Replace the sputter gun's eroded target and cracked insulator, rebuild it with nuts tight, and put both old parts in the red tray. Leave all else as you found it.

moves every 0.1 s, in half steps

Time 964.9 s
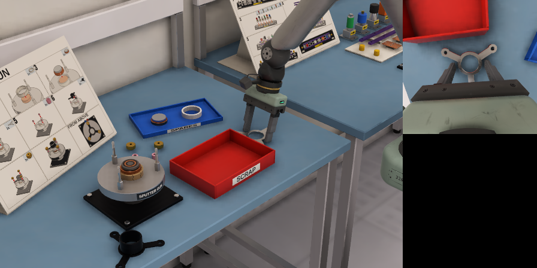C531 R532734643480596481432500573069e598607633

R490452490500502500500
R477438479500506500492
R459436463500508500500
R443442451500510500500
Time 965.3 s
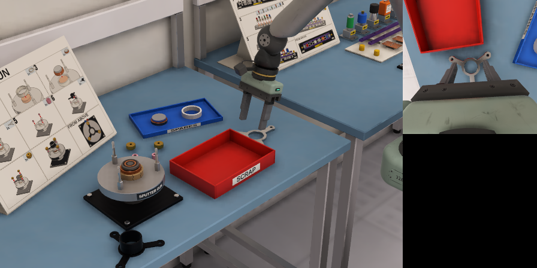C531 R527721638479596482435500576061e602604627

R435450443500512500500
R435454442498512502500
R433458440498512502500
R431462440500514502500
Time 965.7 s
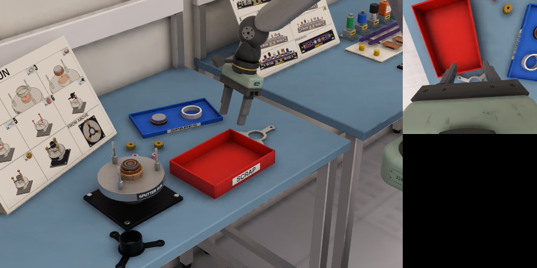C531 R512711625477596483442500582061e600604620

R431464440500514500500
R431464438498514500500
R429468438498516502500
R429470438500516502500
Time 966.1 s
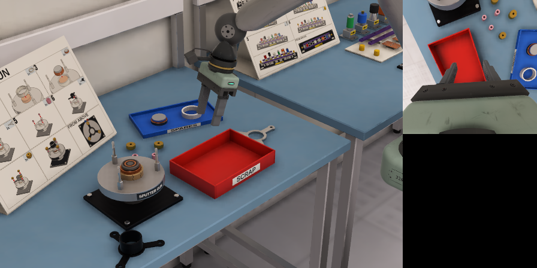C531 R497703611475596486452500588061e593607613

R430472436500514502500
R428474436500514502500
R427476438500516502500
R426480436500514502500
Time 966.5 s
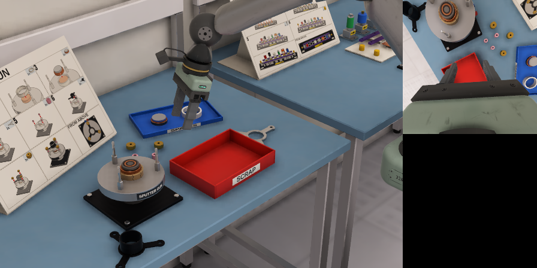C531 R481697597473596489463500593061e583614605

R428482436500512502500
R426484434498512502500
R424492434498512502500
R427500438500510502500
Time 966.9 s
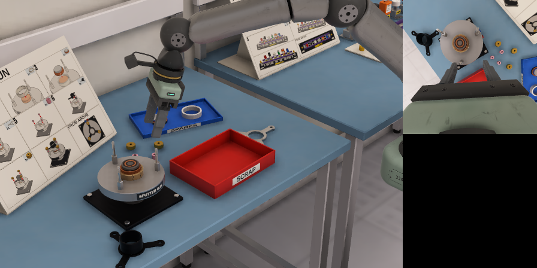C531 R464694583471595491472500596061e571627597

R437512443500510502500
R451528455500508502500
R471548475500504502500
R488564492
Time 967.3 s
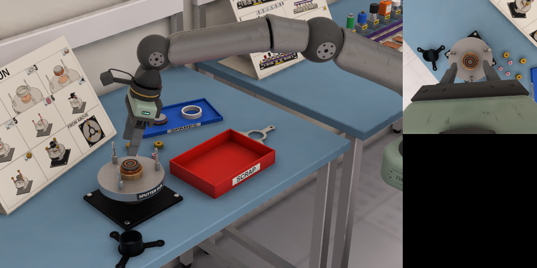C531 R454700573470595493477500597061e560643592

R498560500
R500550500
R500532500
R500518500
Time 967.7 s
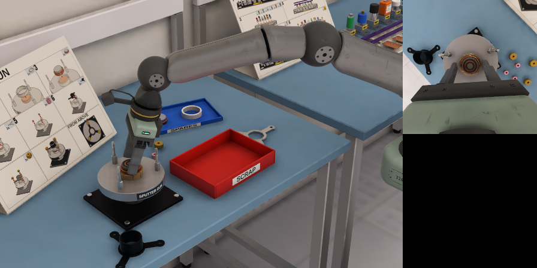C531 R453711573470595493478500597061e560645591

R500508500
hold
hold
R500498500500500500460
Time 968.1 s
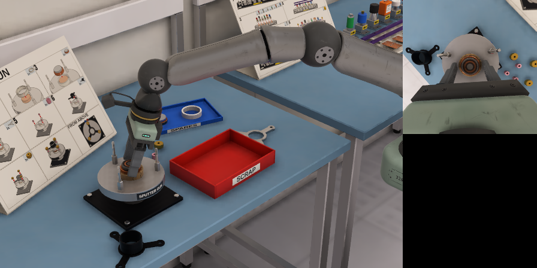C531 R453712573470595493477500597061e560645591

R500500500500500500460
R500500500500500500460
R500500500500500500490
R500500500500500500490
R500500500500500500490
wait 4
R500488500
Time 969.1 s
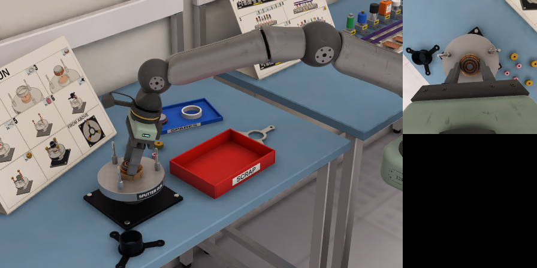C531 R453712573470595493477500597047e560645591

R500472500
R500456502
R500446502
R500444500
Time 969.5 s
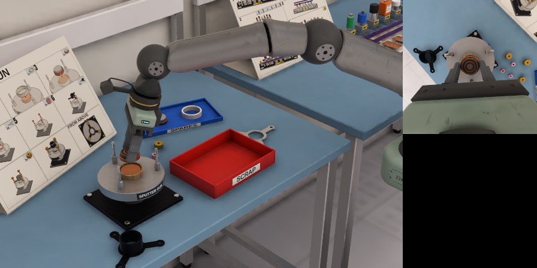C531 R453702573470595493477500597047e560644592

R504450502
R524464513
R547476525
R569488534
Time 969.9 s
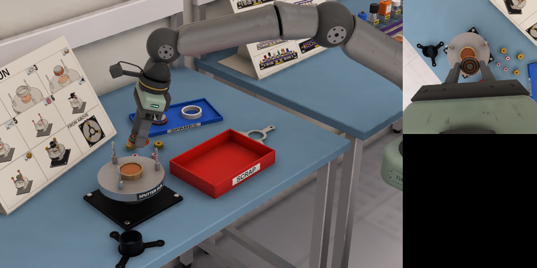C531 R461695577469595493477500597047e566635593

R583502542
R589512546
R589518546
R585530544
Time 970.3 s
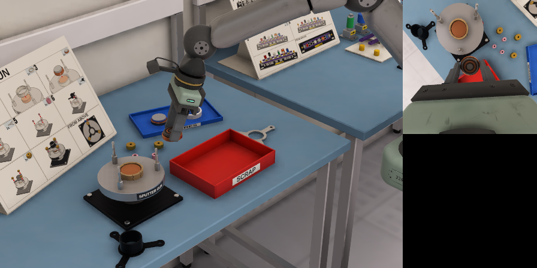C531 R480699587469595493477500597047e582616598

R581538542
R575550538
R567560532
R549566525
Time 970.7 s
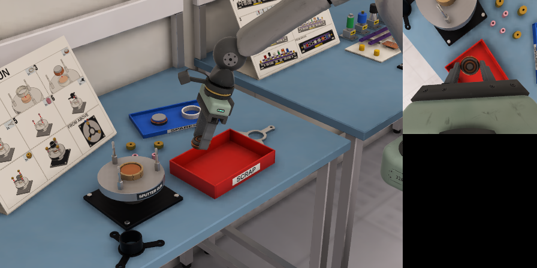C531 R494709594469595493477500597047e591609602

R530562517
R514546508
R504528504
R500514500
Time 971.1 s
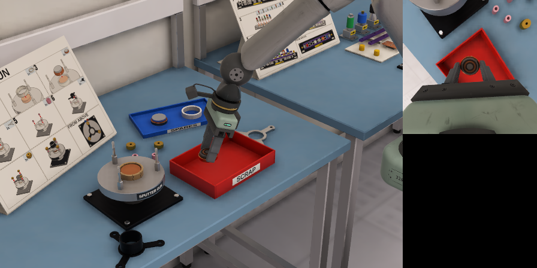C531 R498720596470595493477500597047e589610603

hold
hold
hold
R500506502
R500516502
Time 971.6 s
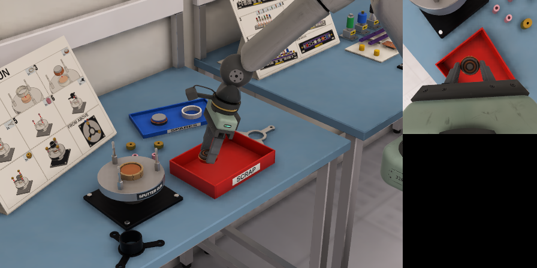C531 R498720596470595493477500597047e588611603

R500532500
R500544500
R502544500
R502532500
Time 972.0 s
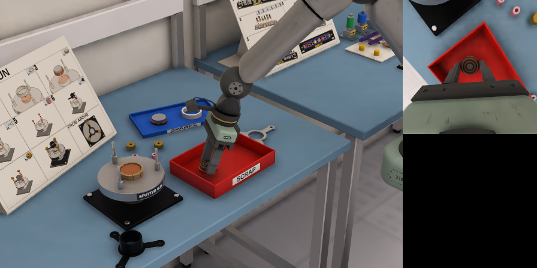C531 R498730596470595493477500597047e584614603

R500520500
R500512500500500500514
hold
R500500500
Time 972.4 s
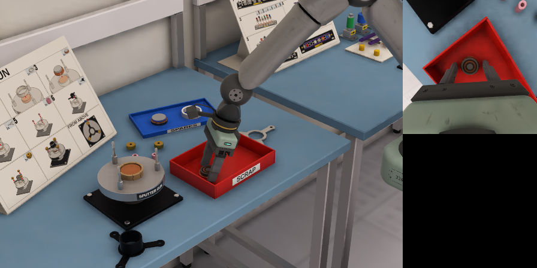C531 R498733596470595493477500597061e582615603

hold
hold
hold
R500488500
R498472500
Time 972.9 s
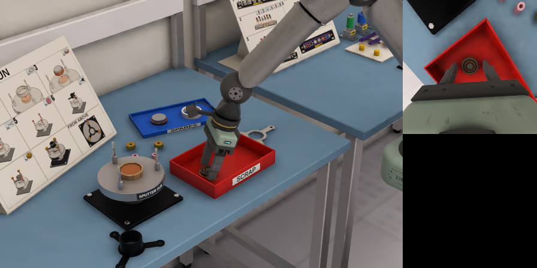C531 R498731596470595493477500597061e583615603

R492446496
R484428492500502500511
R470422483
R451424473
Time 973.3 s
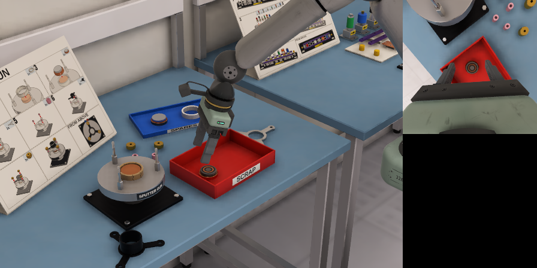C531 R494717594470595493478500598072e587612602

R439430467
R435436465
R429442464
R427448462
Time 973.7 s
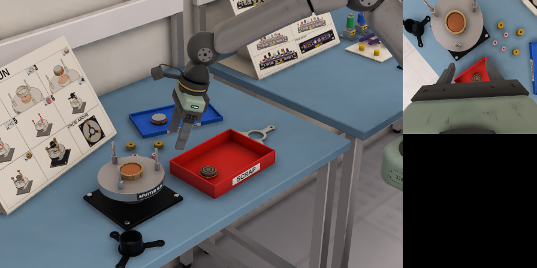C531 R478701586470595493478500598072e582616598

R423454460
R421460460
R419474458
R421490460
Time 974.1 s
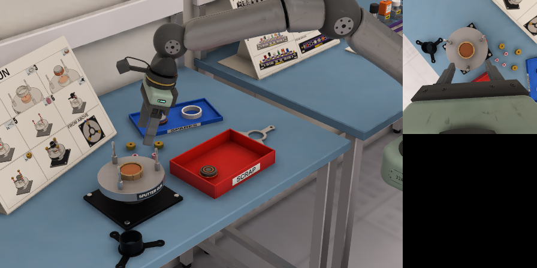C531 R461693576470595494478500598072e569630594

R441518469
R464544481
R482566490
R492580498
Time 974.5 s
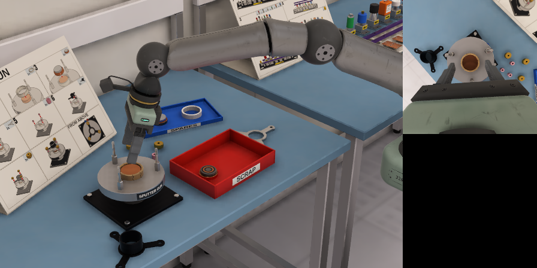C531 R453705573470595494478500598072e560644592

R498570500
R500552500
R502532500
R502516500
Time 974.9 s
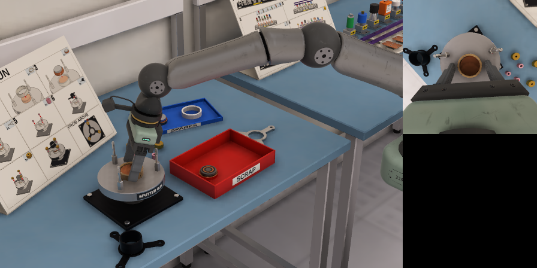C531 R453715573470595493478500598072e560646591

R500506500
hold
hold
R500500500500500500460
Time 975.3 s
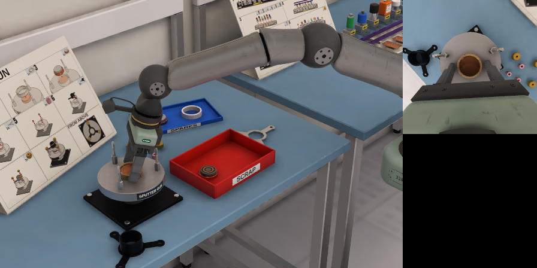C531 R453715573470595493478500598072e559646591

R500500500500500500460
R500500500500500500460
R500500500500500500490
R500500500500500500490
R500500500500500500490
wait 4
R500486500
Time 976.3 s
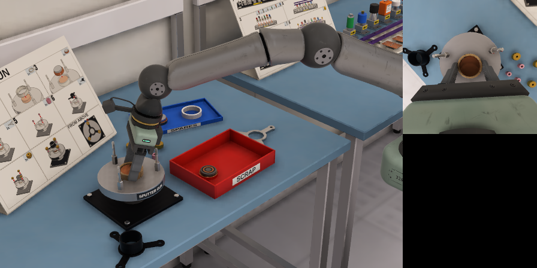C531 R453715573470595493478500598057e559646591

R500472500
R500458500
R500450500
R500444500
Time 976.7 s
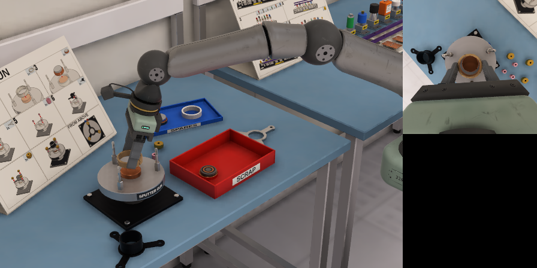C531 R453705573470595493478500598057e560644591

R502444502
R508450506
R520460514
R545478529500502500500
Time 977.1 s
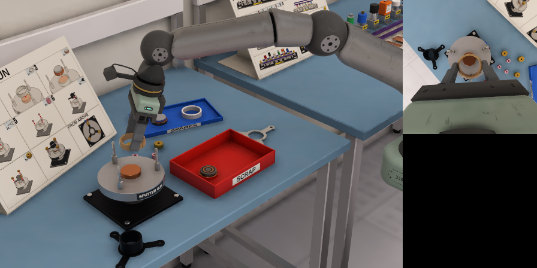C531 R457696575470595493478500598057e563639592

R567494544500504500500
R581506552500506498500
R583516552500506498500
R581522552500506498500
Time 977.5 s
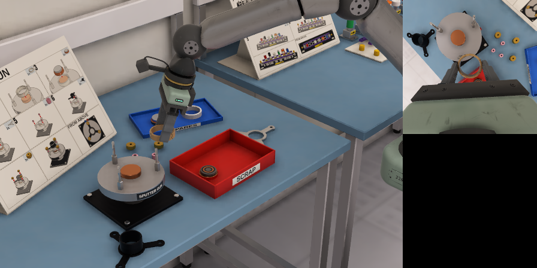C531 R474698586469595494482500598057e578620597

R581524552500508498500
R581528552500508500500
R581532550500508500500
R579534550500508498500
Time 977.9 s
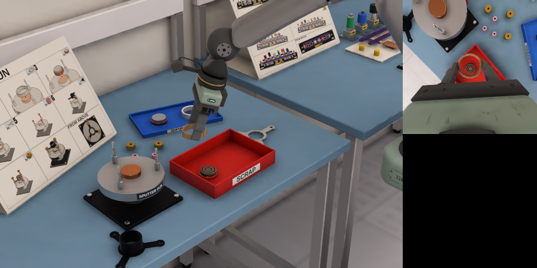C531 R492704598469595496489501599057e591610601

R577536550502506498500
R575540548502506498500
R573544546500506500500
R563544541500506500500
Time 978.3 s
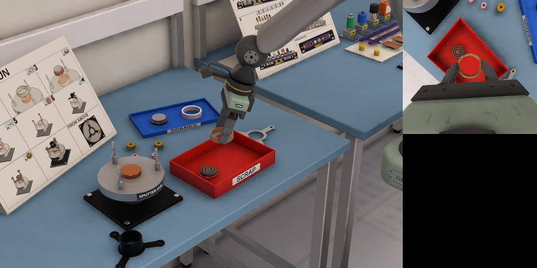C531 R509714608469595498493500600057e599604605

R549542531
R528536517500502498500
R514524510
R506512504
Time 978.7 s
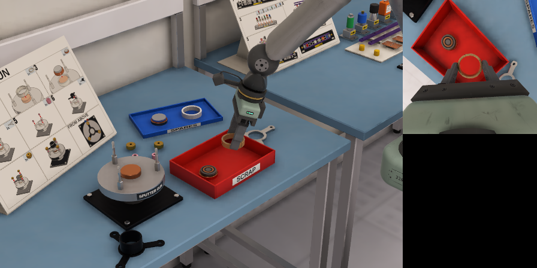C531 R514720612469595498495500600057e600604607

hold
hold
hold
R498508500
R498520498
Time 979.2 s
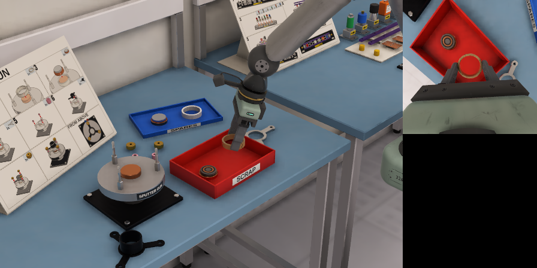C531 R514721612469595498495500600057e599604607

R498536498
R500544500
R500542502
R500534500
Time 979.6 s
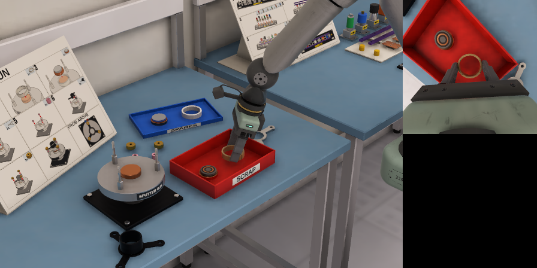C531 R514729612470595498495500600057e593607608

R500522498
R500512500500500500515
R500506502
hold
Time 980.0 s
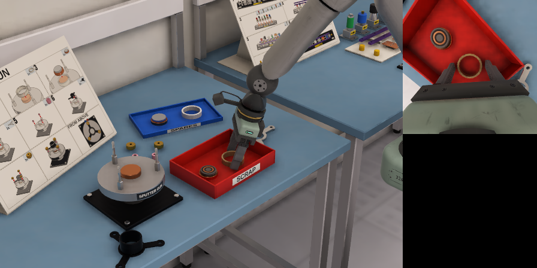C531 R514733612470595498495500600072e591609608

R500500500
hold
hold
R500486500
R500472502
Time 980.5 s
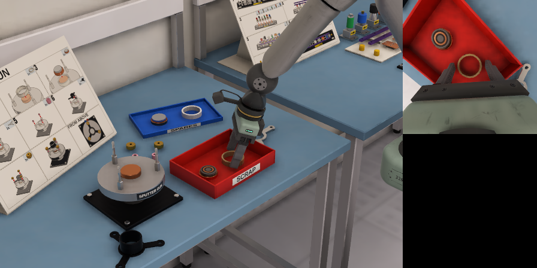C531 R514731612469595498495500600072e592608608

R498460508500502500500
R490456518
R479464545500504500500
R470476573500506500500
